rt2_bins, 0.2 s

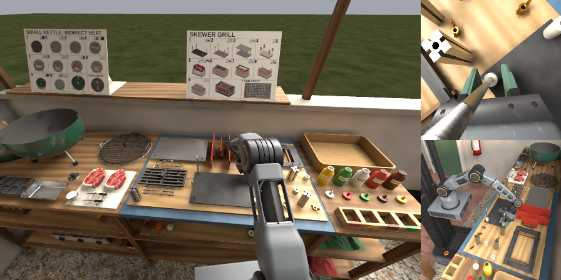R 536 -106 50, -40 -48 -78, -76 65 -1, 40. Base. Camera 25 159 718, 77 -7 -63, -9 -100 0

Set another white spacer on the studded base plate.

0 136 138 146 128 128 128 145 128 128 128
